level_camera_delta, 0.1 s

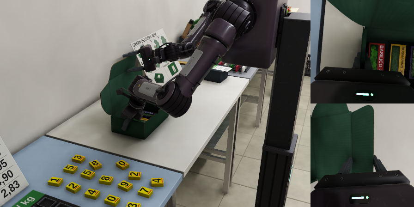R -124 507 1575, -96 26 10, -26 -97 4, 61. L -130 742 1402, -38 91 19, 44 0 90, 9. Base. Camera 783, 0 41 91, 100 0 0

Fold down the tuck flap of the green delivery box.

R507511495503500517499 L500501500500500500491 B500500500
